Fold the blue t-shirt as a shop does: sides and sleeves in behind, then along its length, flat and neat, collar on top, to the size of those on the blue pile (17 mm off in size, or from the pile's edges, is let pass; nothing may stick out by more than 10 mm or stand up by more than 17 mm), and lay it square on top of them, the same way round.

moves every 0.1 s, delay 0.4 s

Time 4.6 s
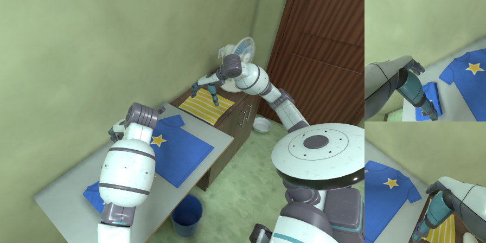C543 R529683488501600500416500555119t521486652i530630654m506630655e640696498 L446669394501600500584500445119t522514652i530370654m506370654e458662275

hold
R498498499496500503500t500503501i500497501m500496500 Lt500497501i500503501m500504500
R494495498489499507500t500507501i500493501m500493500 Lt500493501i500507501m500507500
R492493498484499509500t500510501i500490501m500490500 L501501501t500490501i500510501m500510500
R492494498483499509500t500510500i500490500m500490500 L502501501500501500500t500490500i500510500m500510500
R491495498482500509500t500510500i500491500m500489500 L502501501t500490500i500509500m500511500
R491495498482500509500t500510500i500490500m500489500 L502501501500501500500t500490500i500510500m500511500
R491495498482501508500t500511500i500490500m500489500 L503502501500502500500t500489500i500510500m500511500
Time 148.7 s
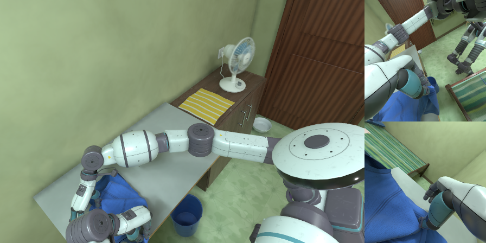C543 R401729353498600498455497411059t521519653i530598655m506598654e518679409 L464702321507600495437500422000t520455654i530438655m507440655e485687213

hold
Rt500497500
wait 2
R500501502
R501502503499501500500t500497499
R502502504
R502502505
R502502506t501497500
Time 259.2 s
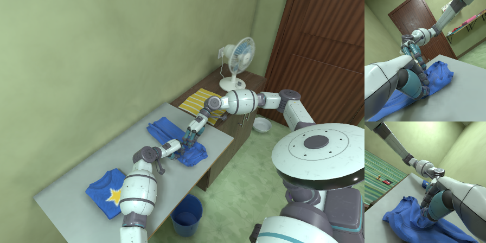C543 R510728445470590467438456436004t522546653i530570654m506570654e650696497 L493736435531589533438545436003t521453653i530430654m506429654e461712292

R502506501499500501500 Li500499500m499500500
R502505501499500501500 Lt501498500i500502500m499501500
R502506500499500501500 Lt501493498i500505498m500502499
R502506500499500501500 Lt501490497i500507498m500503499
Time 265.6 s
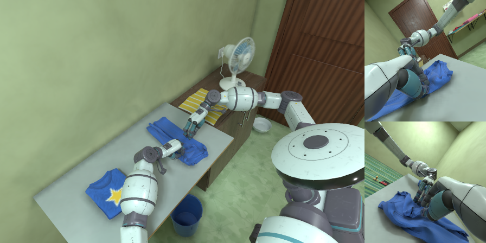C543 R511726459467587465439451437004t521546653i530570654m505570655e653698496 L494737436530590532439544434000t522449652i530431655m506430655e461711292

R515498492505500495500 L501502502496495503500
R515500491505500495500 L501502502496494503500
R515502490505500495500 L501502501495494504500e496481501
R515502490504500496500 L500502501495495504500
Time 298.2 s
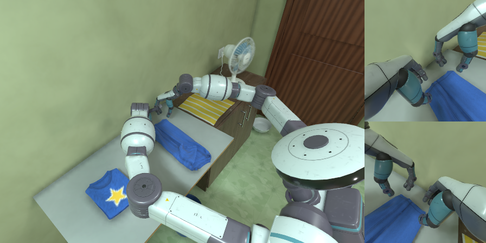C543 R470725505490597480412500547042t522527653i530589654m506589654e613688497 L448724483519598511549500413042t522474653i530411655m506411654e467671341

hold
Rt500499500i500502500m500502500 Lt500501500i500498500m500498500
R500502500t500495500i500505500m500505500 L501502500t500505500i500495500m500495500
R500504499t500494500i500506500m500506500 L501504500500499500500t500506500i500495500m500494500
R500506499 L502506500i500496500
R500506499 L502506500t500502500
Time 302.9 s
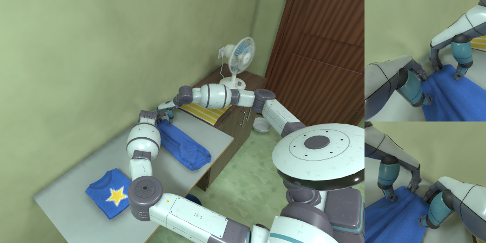C543 R470740501489598483414499551049t521523653i530591654m506594654e614695497 L453737484518598512555500416048t521477653i530409655m505408654e467676341

R502506499t500504500i500496500 L501506499t500495500i500505500m500505500
R502506499t500504500i500496500m500496501 L501506499t501495500i500505500m500505500
R502507499t500504500i500496500m500495500 L501506499t501495500i500505500m500505500
R502507499t500505500i500496500m500495500 L501506498t501494500i500505500m500505500
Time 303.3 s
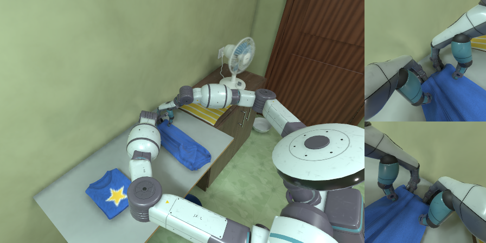C543 R471740501489598482414500551041t521527653i530586654m506590654e614695497 L454738483518598512555500416038t521473653i530415655m506414654e466676340

R503507499t500505500i500495500m500495500 L501506498t500494500i500506500m500505500
R503507499t500505500i500495500m500495500 L501506499t500494500i500506500m500505500
R502507499t500505500i500495500m500496500 L501506499t500494500i500506500m500505500
R502507499t500505500i500495500m500496500 L501506499t500493499i500507499m500505500
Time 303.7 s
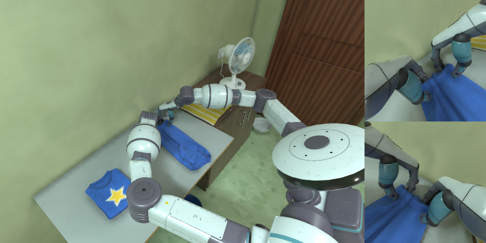C543 R472740500489598483414499551033t521531653i530581654m506587654e615695497 L454738482518598512555500416028t521468654i530421655m506420654e466676339

R502506499t500505500i500495500m500496501 L501506499t500493499i500507499m500505500
R502507499t500505500i500495500m500496501 L501506499t500493500i500506500m500505500
R502507499t500506500i500494500m500496501 L501506499t500499500i500505500m500505500
R502507499t500506500i500494500m500495500 L501506498i500507499m500506499
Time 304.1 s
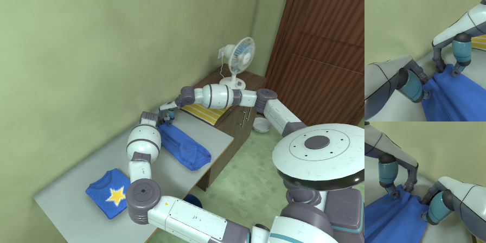C543 R473740500489598482414500551022t521536653i530576655m506582654e616695497 L455737481518598512555500416016t521463654i530427655m506426655e465676338

R502507499t500507500i500493500m500495500 Li500508498m500506499
Rt500507499i500492499m500495500 L500507499m500506500
Rt500503499i500492498m500495500 Li500502500m500506500
Ri499495499m500494500 Lt500492498i499505498m501502499
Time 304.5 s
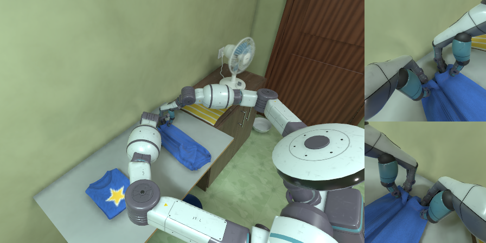C543 R474740499489598482414500551013t522540654i530571655m506578655e617694497 L456737480518598512555500416007t521459654i530432656m506430655e465676337

Rm500494500 Lt501479494i499514495m501505497
Rm500494500 Lt503468489i498521491m501509495
Rm500494499 L499506500t503466486i498523489m501511494
Ri500498499m500494499 Lt503466486
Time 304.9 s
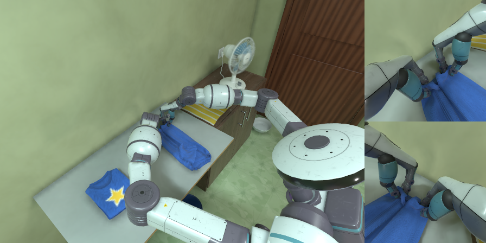C543 R475740499489598482414500551006t522543654i531566656m506573655e618694497 L456737480518598512555501416005t522461654i530436655m505436655e465676336

Rm500494499 L499506500i496522490
R501507500m500494500
Rt500511497i500494498m500497498
Rt501523493i499486495m500494496 Lm500511494
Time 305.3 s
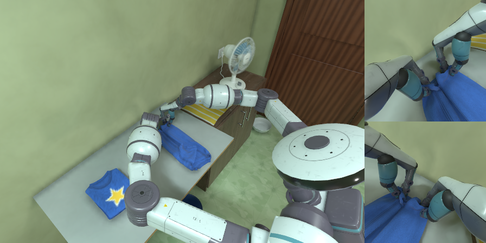C543 R474740499489598482414500551005t522541654i530565655m506568655e618694497 L456737480518598512555500416000t522458653i532438655m506436654e465676336

Rt503534487i499479491m501490494 Lt504466486
Rt503537485i499477489m501489494
hold
R501505500 L499505499
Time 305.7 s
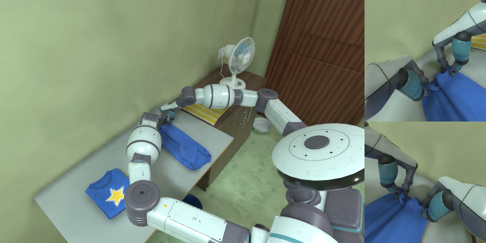C543 R474739499489598482414500551003t522540655i530563655m506565655e618694497 L456738480518598512555500416000t522458653i531438655m507436654e465676336

R502502499 L500502498
R503499498 L502498497
R505495497 L503494496
R506491496 L504491495
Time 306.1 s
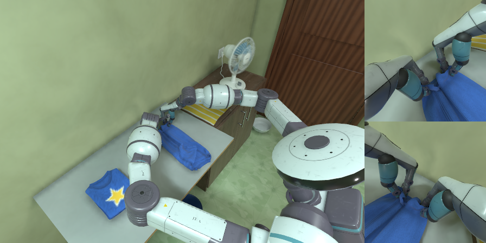C543 R475740499489598482414500551001t522543654i529564655m506565654e618694497 L456737480518598512555500416000t522458653i531438655m506436654e465676336

R505488496t503529489i500479491m501491496 L504489495t503471490i498519492m501509496
R505487496t502522493i500484494m501494497 L505488495t502478493i498514494m501507497
R505488496t501518495i501487495m501495498 L505488495t502482495i499512496m501505498
R505489496i501486495 L504489495
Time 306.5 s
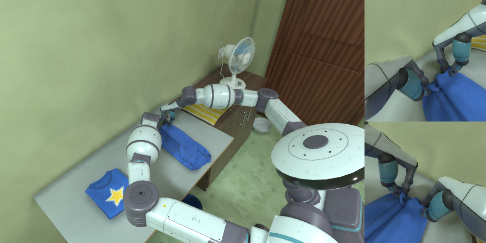C543 R476739498490598482414500551001t522543654i529564655m506565654e619694498 L457736479518598512555500416000t522458653i531438655m506437654e464675335

R504489496 L503489495
R503490496t501520494m500494497 L503491496m500506497e499492495
R503492497 L503492497e500491498
R503495498 L503495498
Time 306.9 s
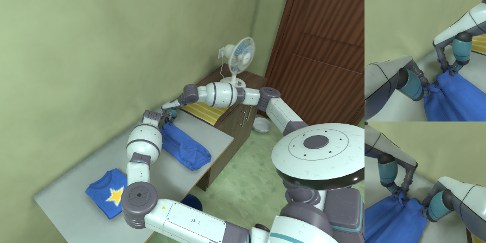C543 R478734496490598482414500551002t522542654i530563655m506565655e621692498 L459731477518598512555500416001t521459654i529438655m506437655e463672333

hold
hold
hold
hold
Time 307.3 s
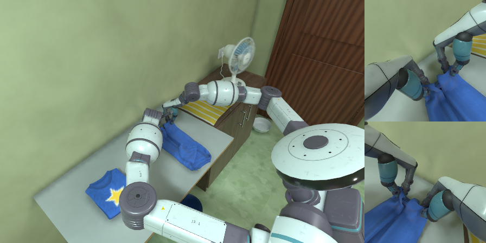C543 R479730494490598482414500551002t522542654i530562655m506566655e622691498 L460727475518598512555500416001t521458654i530437655m506437655e463669331

hold
R501498499 L500498499
R502496499 L501497498
R503494497501501500500 L502494497500501500500
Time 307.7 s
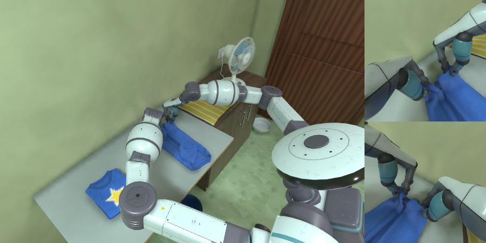C543 R480729494490598482414500551002t522542654i530562655m506566655e622690498 L461727475518598512555500416001t521458654i530437655m506437655e463669331

R504491496 L503492496
R505489494500501501500 L503489495500501501500
R507487493500501501500 L504487494
R508486492501501500500 L506485493501502501500
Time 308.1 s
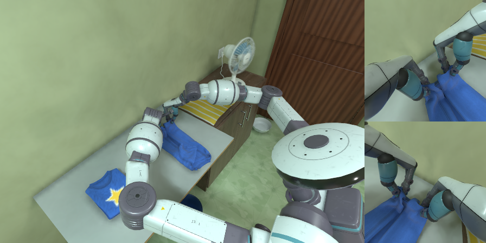C543 R480728494490598482414500551002t522542654i530562655m506566655e622690498 L461726474518598512555500416001t521458654i530437655m506437655e463668330

R508484491501501500500 L507485492
R509483489501501501500 L507484490t502480494i499514495
R511483489501501501500 L508483490500501500500t502482494i499513495e499487491
R512483489501501500500t501521493i499487495 L509483489500502501500
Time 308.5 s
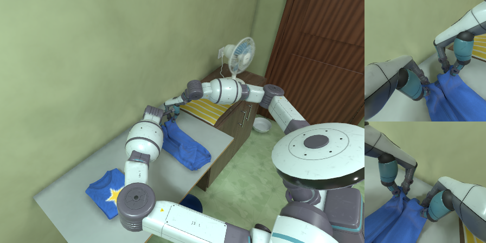C543 R482723491488598483415499552002t522542654i530563655m506566655e624689499 L463721472517598512553501415001t521458654i530437655m506437655e462666328

R511483488501501500500t502525492i499485494m500493496 L510484488t501480494
R511485486501501501500t501520494i500488495m500494497 L510486487501501501500t501482494
R512486486501501501500 L510486487t501480494
R513488486501501501500t502521494i500486495 L511488486501500501500t502477493i498516494m501507497
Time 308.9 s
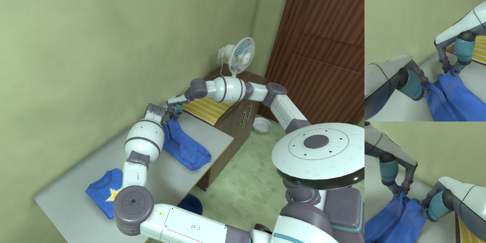C543 R486716486487598485416497554002t522542654i530563655m506566655e627686499 L466714468516598513552502414000t522457654i531437655m506437655e462663324

R512488486 L512488486501500501500t501482494i498512495m500506497
R512489486501500501500t502523492i498483493m501492496 L511489486501500501500e498491486
R511490487i498484494 L511490486501500501500t502478493i498513495m500507496e499491486
R511493488501500501500t501519494i498487495m501493497e504497500 L511492486501500501500t503474491i498514494m501508496e499492487
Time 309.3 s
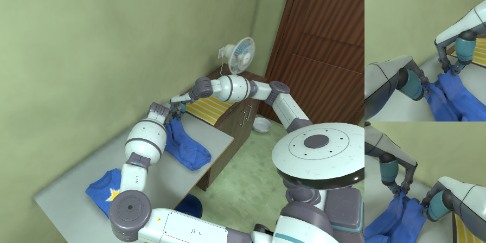C543 R491709481485598487417495556002t522543654i531564655m505566655e631684499 L471708463515598514551505414000t522457654i531437655m506437655e461659318

R510493488t501520494i497486495e508496501 L510493487t502477493i498512495m501506497
R510495488501500500500t501519494i497487495e505494500 L510495489500499501500t502475492i499515494m501507497
R509493490501501501500t501521493i498486494e506496500 L508493490501499501500t503479493i501515494m501506497
R508497492t501520494i499487495e505498500 L508497491t502480494i500514495
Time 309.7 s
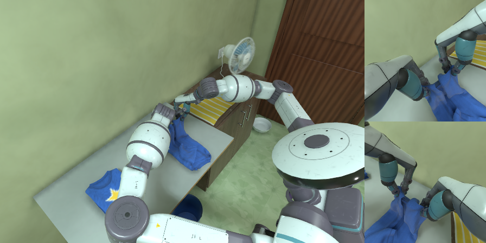C543 R496705475483598488417492556001t522543654i532564655m505566655e634682499 L475703457513598516551508414000t521458654i531439654m505437654e460656312

R506498493500500500500e503499500 L506498493500500500500
R503498496t502521493i500485494 L504497496t501481494i497511496m501506497
R502499497t502519494i500486495 L502499497500500500500
hold
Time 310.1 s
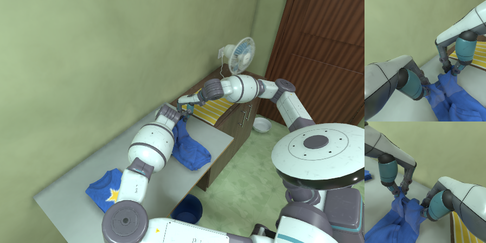C543 R500702470481598490418490557002t521543654i530564655m506566655e637680499 L479701452511598518552510415000t522458654i532439654m505437655e460653307

Rt501519494 L500500499
hold
hold
hold
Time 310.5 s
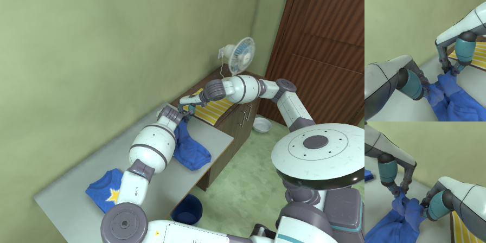C543 R501702468481598490418490556001t522543654i531564655m506566655e638680499 L481700450511598518552510415000t521458654i529438655m506437655e460652306

hold
R500501500 L500501500
Re502498500 Le500499500
Re503495499 Le501498499
Re503493499 Le501495499
Re503493499 L500501499e501494499
Re504492498 Le501494499
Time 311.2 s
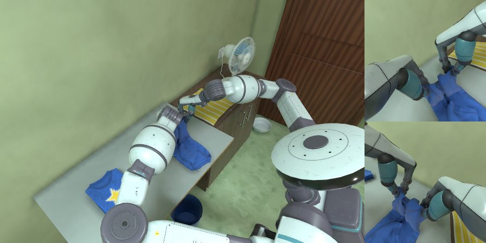C543 R501702468481598490418490556002t522543654i531563655m506566655e638680499 L481700450511598518552510415000t521458654i529438655m506437655e460652305

R500501501e504489498 Le501491499
Re504488498 Le501490500
Rt501521493i498486494e504488498 Le501491500
Rt502524492i498484494m501492496e504486498 Le501489500
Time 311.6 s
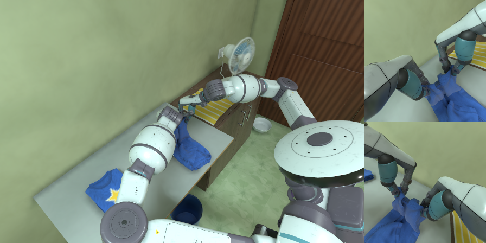C543 R501702468481598490418490556002t522543654i531563655m506566655e639678499 L481700450511598518552510415000t521458654i529438655m506437655e460651305

R500501500t501519494i498487495m500493497e504486498 Le501489500
Rt501522493i498484494m500492496e504486498 L500501500e502489500
Ri498485494e503486498 Le502489500
Ri499484494e503487498 Le501490500
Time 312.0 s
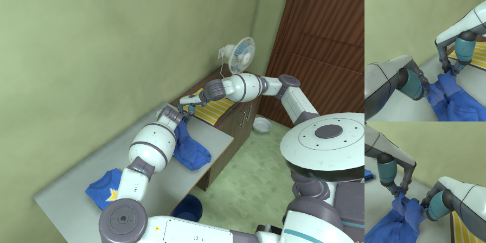C543 R501702468482598490418490556002t522543654i531564655m506566655e640673498 L481700450511598518552510415000t521458654i529438655m506437655e460647305

R500500500t502526491i499482493m501491496e503486498 Lt502478493i500514495m500507497e502490500
Rt503529490i499480492m501490495e503485498 Lt502481494i500512495m500506497e502488500
Rt504532488i500479491m502489495e503485498 Lt502478493i499514495m501507497e502489500
Rt504535486i499477490m502488494e502486498 L500500500t502479493e502489500
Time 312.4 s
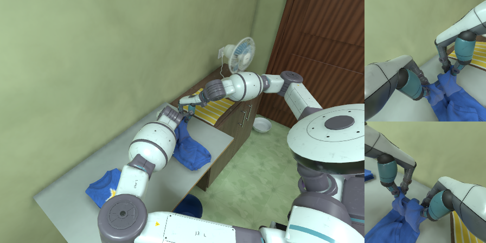C543 R501702468482598490418490556001t521543654i529564655m505566655e641667497 L481700450511598518552510415000t521458654i529438655m506437655e461642305

Rt503532487i496480491m501489494e502487498 L500499500t502482494i499512495m501506497e502489500
R500500500t504531488i499480491e502489498 Li500513495e502491500
Rt504532488e501491498 Le502493500
R500499500t502526491i498483493m501491496 L500499499
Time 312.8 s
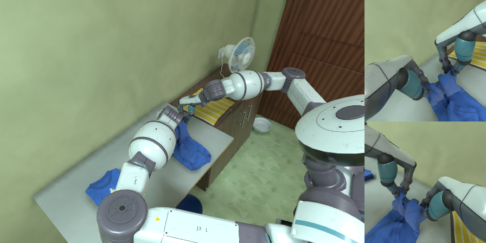C543 R501702468482598490418490556001t521543654i531563655m506566656e642660496 L481700450511598518552510415000t521457654i529437655m506437655e462637306

R500499500t502519494i500487495m501494497e501495499 Le501496500
hold
R500497501t501521493i496487495m501493496
Rt501519494i497487495
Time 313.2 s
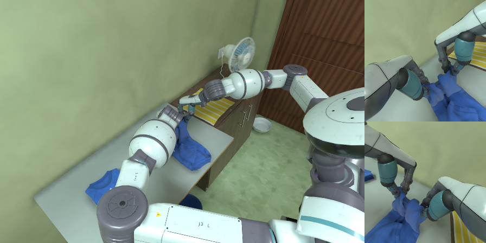C543 R501702468482598490418490556001t521543654i529564655m505565655e643656496 L481700450511598518552510415000t521457654i530437655m506437655e463633306

hold
hold
Rm501494497 L500499500
hold
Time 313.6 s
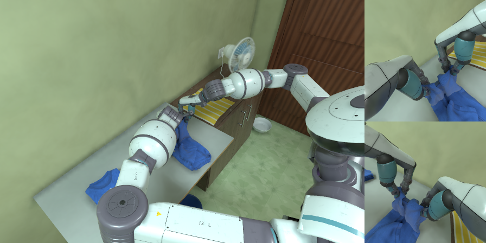C543 R501702468482598490418490556001t521543654i530564655m505565655e643654495 L481700450511598518552510415000t522457654i530437655m506437655e463632306

R501500499 L501499499
R502500498501500500500 L502500498
R504501496 L504501496
R506502494 L506502494500500501500
R508503492 L508503491
R510504490501499500500 L510504489
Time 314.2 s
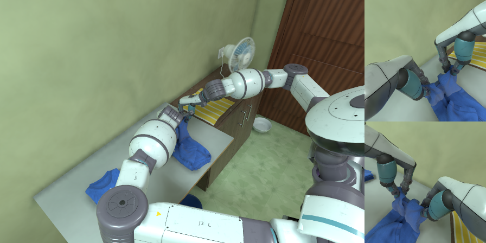C543 R502702468482598490418490556001t521543654i529563655m505565655e643654495 L481700450511598518552510415000t522457654i530437655m506437655e463632306

R512505488 L512505488500501501500e499501493
R513506487501500500500 L513506487e499500492
R514507486501500500500 L514506486e499503492
R514507486 L514507486e499505492
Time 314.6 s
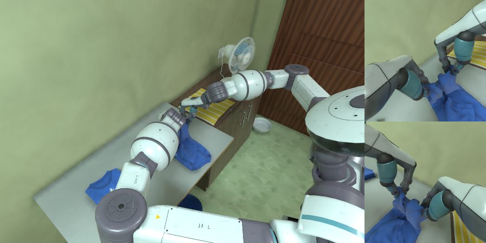C543 R504703465481598491418490556001t521543654i529563655m505565655e645655495 L484701447510598518552510415000t522457654i530437655m506437655e463633304

R514509486501499500500 L514509485500501501500t502480494i499514495e499506491
R513509486 L513509486e499505491
R513511486 L513510487t501482494i498512495e499506492
R512512488 L512512488500501500500t501481494e499508493
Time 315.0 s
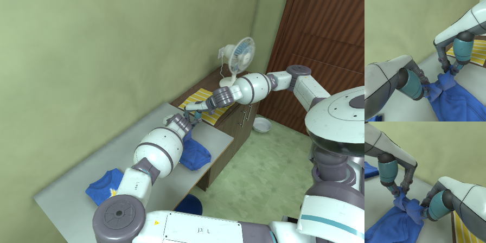C543 R510706459481598493418488555001t521543654i529563655m505565655e648656495 L489704441509598518551511415000t522457654i530437655m506437655e462634300

R511511489501499500500 L511512489500501501500t502478493i498513495m500507497e499508493
R510512490 L510513489t502481494i499511496m500506497e499510493
R509512491 L509512490e500508496
R509514492500499500500 L508514491500501500500t502478493i499513495e500509496
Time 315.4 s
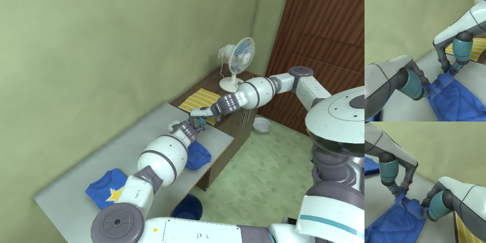C543 R515710453481598493417488555001t521543654i529563655m505565655e651657494 L495708435508598519551512415000t521458654i530439654m506437655e462637297

R508514492 L508514492t502481494i500511496e500510496
R507514493t502521494i500486495m501493497 L508513492t502479494i500512495e500510496
R507514494501500500500t502520494i500487495 L507513493t502481494e500510497
R506513494 L506513493i498512495e500509497
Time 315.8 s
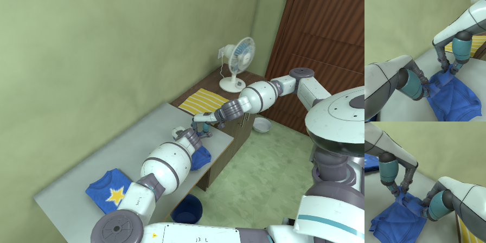C543 R520715449481598494417487554001t521543654i529563655m505565655e654659494 L499713431507598519550513414000t521458654i529438655m506438655e461641294

R506514494 L506513494501500500500e500509496
R506513494 L505513494
R506512495 L505513494
R505512495 L505513494
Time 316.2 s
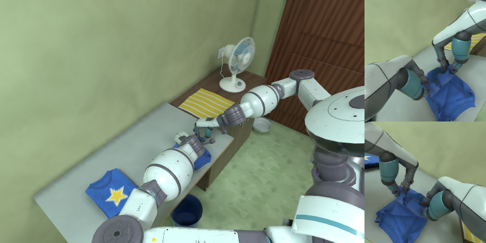C543 R523721446480598495416486553001t521543654i531563655m506566656e655661493 L502719428507598519549513414000t522457654i531437655m506438655e461645293

R504511495 L505511495
R504510496 L505510496
R504509497 L504508496
R503508497 L503507497
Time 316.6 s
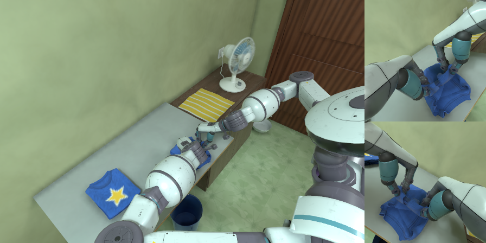C543 R525727443480598495416486553001t521543654i531564655m506566656e656664493 L505725425507598520549514414000t521457654i529437655m506438655e461650291

R503506497 L502506497
R502504498 L501504498
hold
L500501500
